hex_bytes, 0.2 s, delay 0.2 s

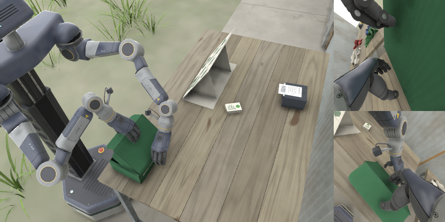R -254 912 657, -11 99 7, 97 12 -20, 67, tips 15 6 125, 21 88 125, 4 88 125, -12 88 122, -27 90 109. L -112 1035 613, 11 99 -6, 50 0 87, 67, tips 15 -6 125, 21 -87 125, 4 -87 125, -13 -88 121, -27 -90 109. Base. Camera 1922, -7 76 64, 100 9 0

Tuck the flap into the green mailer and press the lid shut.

87984082B82B80B8004DF8008008008008008008008008008008008008008008008648078098008008004E5800800800800800800800800800800800800800800800800800800
